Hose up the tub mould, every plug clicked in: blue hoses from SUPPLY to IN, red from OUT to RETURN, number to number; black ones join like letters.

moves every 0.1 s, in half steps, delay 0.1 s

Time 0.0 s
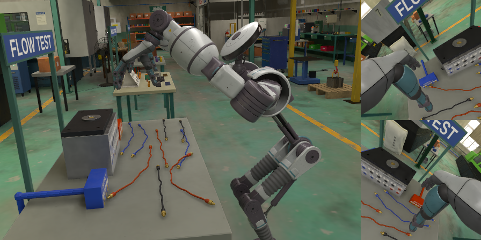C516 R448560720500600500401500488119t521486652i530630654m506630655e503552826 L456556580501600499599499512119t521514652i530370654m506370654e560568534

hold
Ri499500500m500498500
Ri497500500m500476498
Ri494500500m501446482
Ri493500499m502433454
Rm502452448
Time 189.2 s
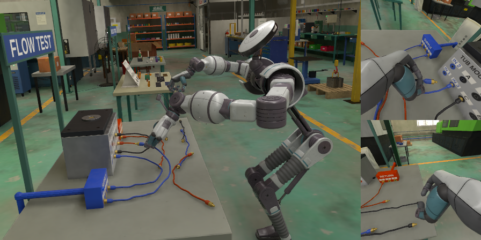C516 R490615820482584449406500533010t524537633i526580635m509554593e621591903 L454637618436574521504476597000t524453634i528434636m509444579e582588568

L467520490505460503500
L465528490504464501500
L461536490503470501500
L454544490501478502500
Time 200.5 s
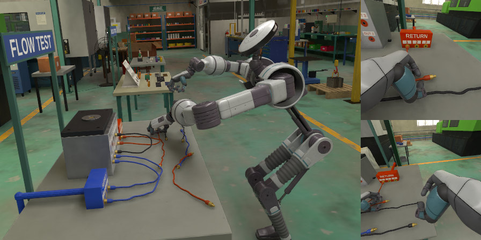C516 R490615820481584448406499533010t524537633i526580635m509554593e621590903 L459666752488583555598500521006t524461633i526423635m509445593e527603619

Lt500497500i501505500
Lt500497500i501505500
Lt499496500i500505500
Lt499496500i500505500
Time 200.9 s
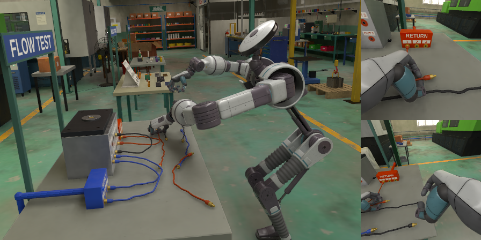C516 R490615820481584448406499533010t524537633i526580635m509554593e621590903 L459666752489583555598500521001t525458634i527429635m509445593e527602619

Lt499496499i500505500
Lt500495500i501505500
Lt500495499i501505499
Lt500499499i501505498
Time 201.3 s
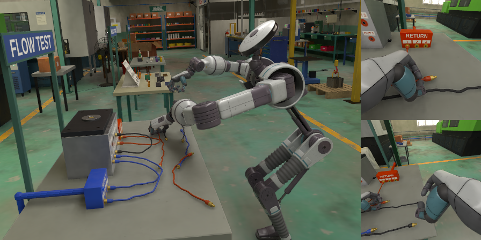C516 R490615820481584448406499533010t524537633i526580635m509554593e621590903 L459666752489583555598500521000t525456635i528433636m509445593e527602619

Lt500492496i501507496m500501498
Lt501486493i502512493m500501496
Lt501481490i503515490
L500498500m500500496
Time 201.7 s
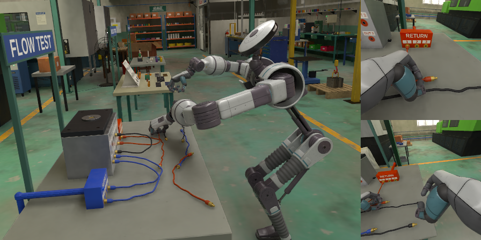C516 R490615820481584448406500533010t524537633i526580635m509554593e621590903 L459666752489583555598500521000t525455634i528435636m509446590e527602619

L500492500i503515490m500500496
L498480501m500500496
L501464502m500500496
L501452502m500500496
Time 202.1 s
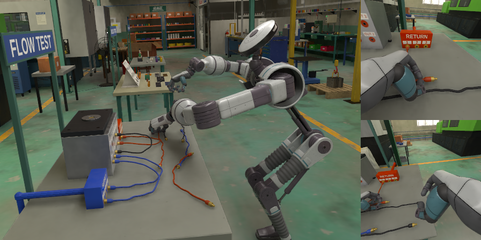C516 R490615820482584448406500533010t524537633i526580635m509554593e621590903 L459663752488583555598500521000t525455634i528435636m509446585e527601619

L502448499m500500496
L499452498m500500496
L500464500m500499497
L500480500
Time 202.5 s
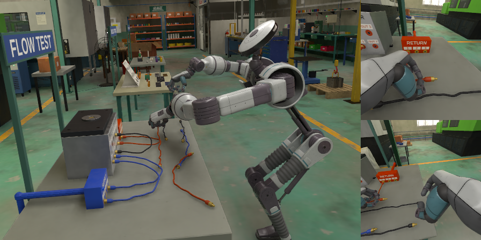C516 R490615820481584448406499533010t524537633i526580635m509554593e621590903 L459654752488583555598500521000t525455634i528435636m509446580e527596618

L500490500m500499499
Lm500499499e499490503
hold
hold
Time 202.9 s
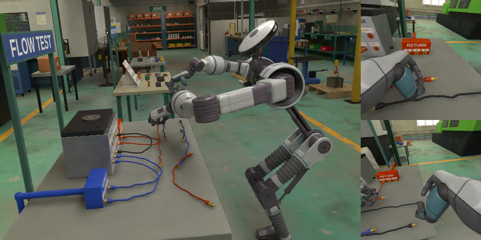C516 R490615820482584448406500533010t524537633i526580635m509554593e621590903 L459652752488583555598500521000t525455634i528435636m509445579e526595618

L500502500
hold
hold
L498498501500496500500
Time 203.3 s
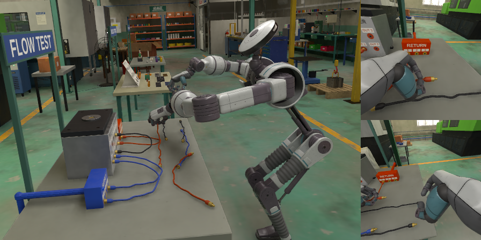C516 R490615820482584448406500533010t524537633i526580635m509554593e621590903 L459652752488583555598500521000t525455634i528435636m509444579e526594618

L496496499500490500500
L492494501501482497500
L487490500501474497500
L484486501501466497500
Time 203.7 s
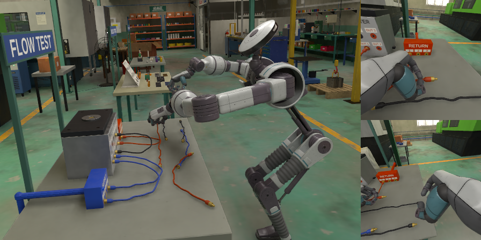C516 R490615820482584448406500533010t524537633i526580635m509554593e621590903 L458651752485583554596499529000t525455634i528435636m509444579e525595621

L483486499502460499500
L481486500502458499500
L478484499502458499500
L479482501502458499500
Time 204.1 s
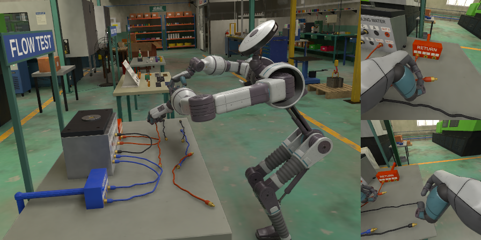C516 R490615820482584448406500533010t524537633i526580635m509554593e621590903 L454648752472582550585497553000t525455634i528435636m509444579e521596629

L482484502502458499500
L480486503502458499500
L479486501502458499500
L479492501502456499500e478496562
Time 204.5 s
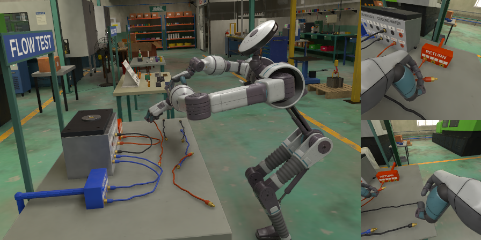C516 R490615820482584449406500533010t524537633i526580635m509554593e621590903 L449645751459581542566495575000t525455634i528435636m509444579e517596640

L479498501502458499500e478480566
L478504503502458499500e480472566
L477506501502458499500e481464570
L478512503503458501500e482468573
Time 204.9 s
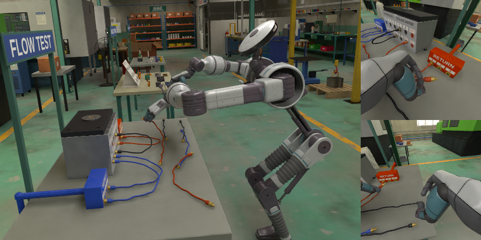C516 R490615820482584449406499533010t524537633i526580635m509554593e621590903 L444645751449580531542492590000t525455634i528435636m509444579e513592652

L477514501503458501500e485468570
L477514501503458501500e488476571
L477510501503458501500e491506568
L478514503503458501500e494532565
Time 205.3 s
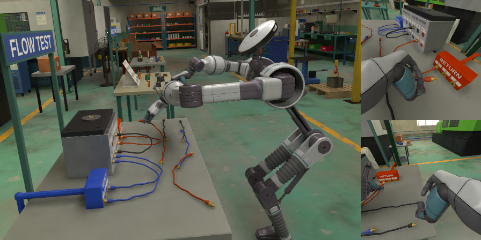C516 R490615820482584449406500533010t524537633i526580635m509554593e621590903 L439647751442579517515490598000t525455634i528435636m509444579e511588665

L478518503503460501500
L472522503501464502500
L466528501501470502500
L460538499501478502500
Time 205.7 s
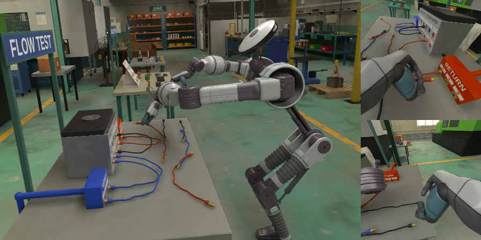C516 R490615820482584449406500533010t524537633i526580635m509554593e621590903 L434651751439579502488489599000t525455634i528435636m509444579e510595678

L455544498501486502500
L454544496500492500500
L461536496
L472524499
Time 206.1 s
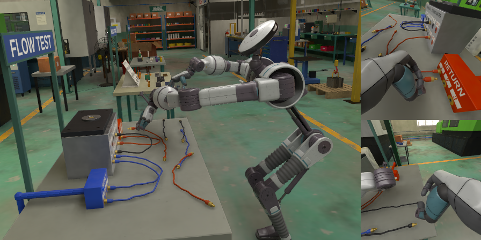C516 R490615820482584449406500533010t524537633i526580635m509554593e621590903 L426660750439579496478489597000t525455634i528435636m509444579e511599686

L485512499501502502500
hold
L497500499
hold
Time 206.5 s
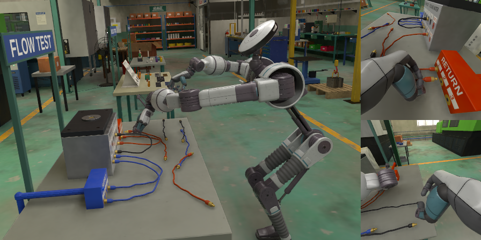C516 R490615820481584448406499533010t524537633i526580635m509554593e621590903 L423662749439579496479488597000t525455634i528435636m509444579e511600687

hold
hold
L498502501501500497500
L496504501502500493500
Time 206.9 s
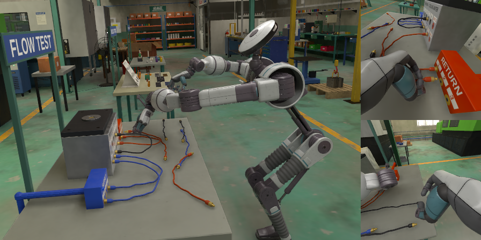C516 R490615820482584448406500533010t524537633i526580635m509554593e621590903 L423662749439579497479488597000t525455634i528435636m509444579e511600687

L493508504501500491500
L493510504501500489500
L493510504501500491500
L494506502502500493500
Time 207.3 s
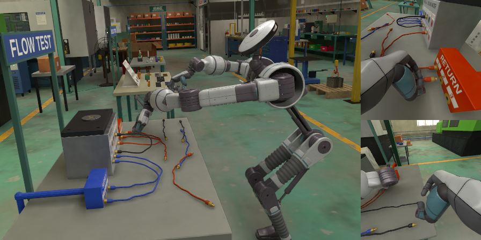C516 R490615820482584448406500533010t524537633i526580635m509554593e621590903 L422664750444583497479489597000t525455634i528435636m509444579e511600690

L496504501501500496500
hold
hold
hold
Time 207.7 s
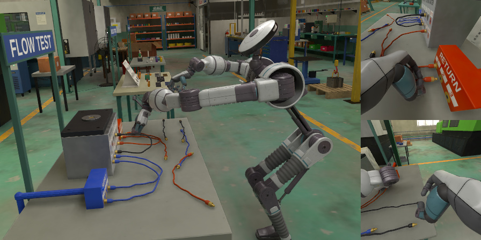C516 R490615820482584448406500533010t524537633i526580635m509554593e621590903 L421665750446584498478489597000t525455634i528435636m509444579e512601691

hold
L493500498
L485500499499500498500
L480500498
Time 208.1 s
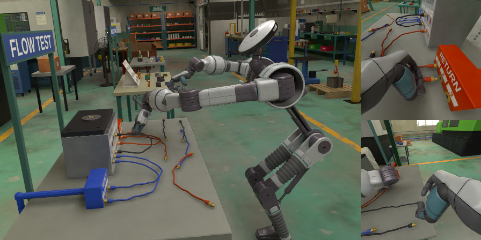C516 R490615820481584448406499533010t524537633i526580635m509554593e621590903 L420665750446584498478489597000t525455634i528435636m509444579e512601692

L481500500
L485500499
L489498499
hold
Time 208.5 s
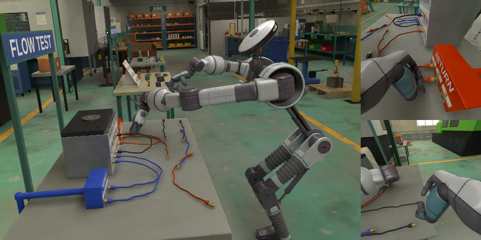C516 R490615820481584448406500533010t524537633i526580635m509554593e621590903 L417665750447585497478490597000t525454634i528435636m509444579e512600695

L496500499
hold
hold
hold
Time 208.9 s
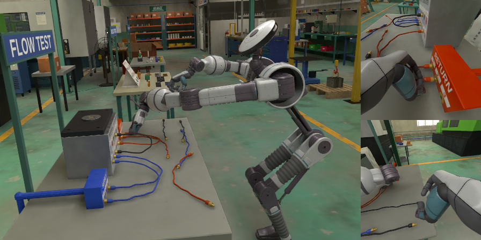C516 R490615820481584448406499533010t524537633i526580635m509554593e621590903 L417665750447585497478489597000t525454634i528435636m509444579e512600695

L497504499
L495506497
L493510498
L491510497
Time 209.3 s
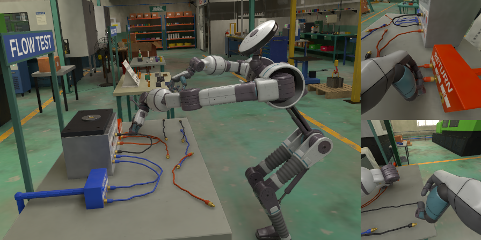C516 R490615820481584448406499533010t524537633i526580635m509554593e621590903 L416666750447585497478489597000t525454634i528435636m509444579e512601695

L486508496
L482504497
L478502499
L475502496500498500500
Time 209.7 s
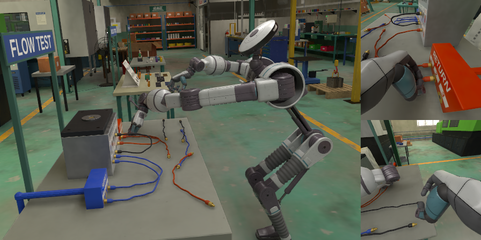C516 R490615820481584448406499533010t524537633i526580635m509554593e621590903 L415666750447585497478489597000t525454634i528435636m509444579e512601697

L475502494
L477504495
hold
hold
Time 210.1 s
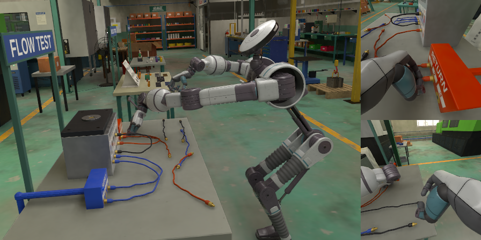C516 R491615820481584448406499533010t524537633i526580635m509554593e621590903 L414666750447585497478489597000t525453633i528434635m509444579e513601699

hold
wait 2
L485504494
L492504494
L499504496
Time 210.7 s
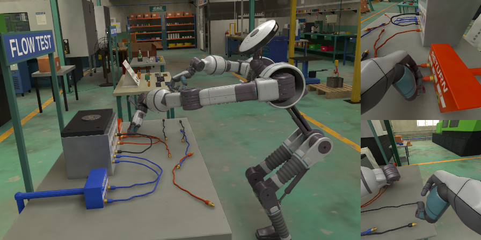C516 R490615820481584448406499533010t524537633i526580635m509554593e621590903 L414666750446584497478489597000t525453633i528434635m509444579e513601698

L505504496
hold
L501504497
hold
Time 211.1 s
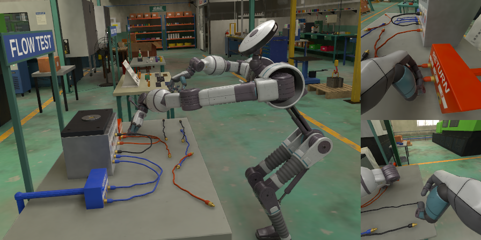C516 R490615820481584448406500533010t524537633i526580635m509554593e621590903 L415666750447584497478489597000t525454634i528434635m509444579e512601696

hold
hold
hold
L497502499t501486492i502514492m500500501
Lt500495496i500503496m500501506
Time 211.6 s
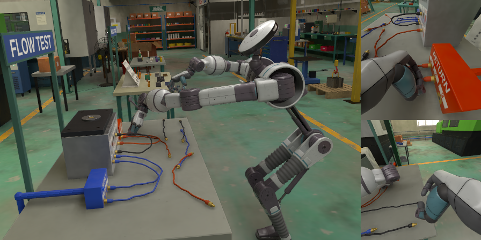C516 R490615820481584448406500533010t524537633i526580635m509554593e621590903 L415667750447585497478489597000t525454634i528434636m509444579e512601697

Lt499505499i498491499m500499509
Lt499509500i498487500m500501511
L504494501t500510501i498486501m500501509
R499500498 L511484501i499492501
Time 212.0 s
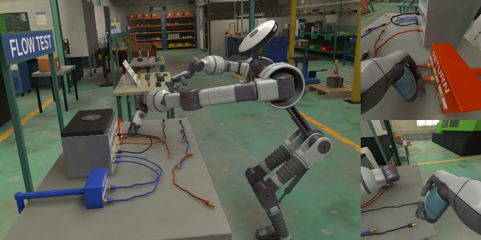C516 R490615820482584448406500533010t524537633i526580635m509554593e621590903 L414667749447585497478489597005t524460633i527425634m509445589e512601697

R500502487500498500500 L522466497500504500500t500502500
R501506472 L533452491500508500500
R500510449500496500500 L544436481500512500500i500501500
R501514426500494500500 L554426472500516500500e491446404
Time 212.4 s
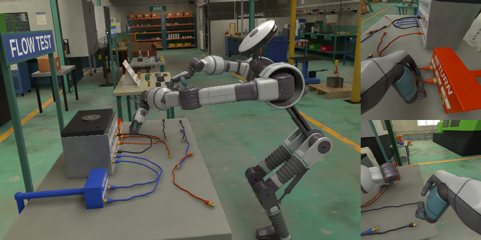C516 R490616817482584448405499532010t524537633i526580635m509554593e618589903 L419660749446584499481490598011t524463633i526419635m509446593e511596686

R500518405500492500500 L561418463497522499500e496420394
R500520392500490500500 L566416457497526499500i500501500e503392396
R498522387500490500500 L566420451497526499500e513400392
R500522386500490500500 L566426446499526498500e519420392
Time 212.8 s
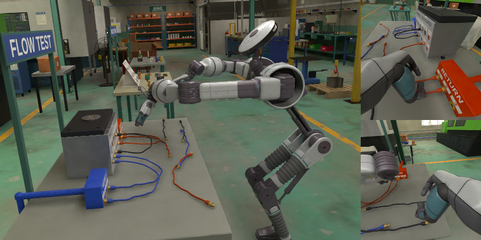C516 R490620797485583447404500526010t524537633i526580635m509554593e603585902 L431643742446584506496491600010t524464633i526420635m509446593e511578665

R499524384500490500500 L565442436499528496500e524464382
R498524385500490500500 L562452427497528497500e532480374
R498522385500490500500 L560468413497528499500e541484368
R500522386500490500500 L560478406498528501500e552474365
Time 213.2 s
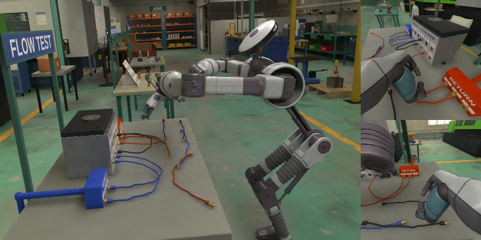C516 R490625774489583446402500520010t524537633i526580635m509554593e581581897 L444632729448584514515492599010t524463633i526421635m509446593e517572641

R500522386500490500500 L560482402498528501500e561478366
R500522386500490500500 L562482401497528499500
R498524387500490500500e385490433 L560486400499526498500
R498524387498490501500e392492428 L558486401500526500500
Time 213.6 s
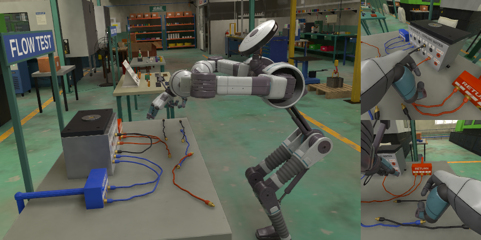C516 R490629751493584445401500513010t524537633i526580635m509554593e558579885 L456628710451584523534494594010t524463633i526421635m509446593e530568614

R499522384498490501500e391496420 L558486403500528500500
R500520386500490500500e396504416 L560482402498528501500
R501528388502490499500e400508409 L562492401497528499500e621510382
R498518385498490501500e408504408 L556478403499528503500e631502387
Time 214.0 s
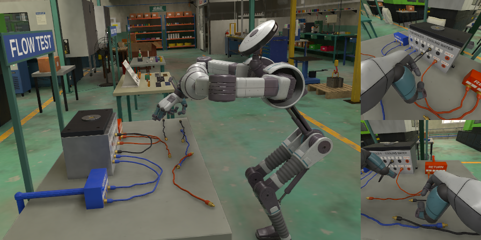C516 R490634728497583445400500506010t524537633i526580635m509554593e537579869 L468626690456584531551495586010t524463633i526421635m509446593e552568589

R500522386498492501500e415508402 L559484405500528500500e641514398
R500524386500492500500e420514398 L561486404500526500500e654524400
R498522385501490502500e427514396 L558484403501526502500e665526413
R498524385500490500500e434516396 L558488403501528502500
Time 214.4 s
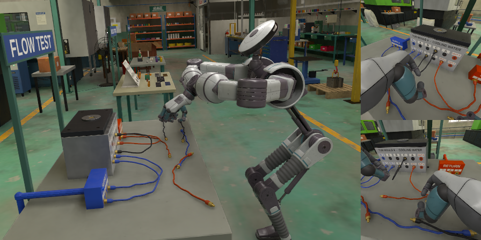C516 R490638705501583445400501499010t524537633i526580635m509554593e520581848 L480622671461584538566497575010t524463633i526421635m509446593e581572569

R500522386498490501500e442516395 L558484403501528502500
R501522388498490501500e449516397 L558484403501528502500
R499524389501490502500e454516393 L558484403501528502500
R496524392501492502500e461522395 L555484406501528502500
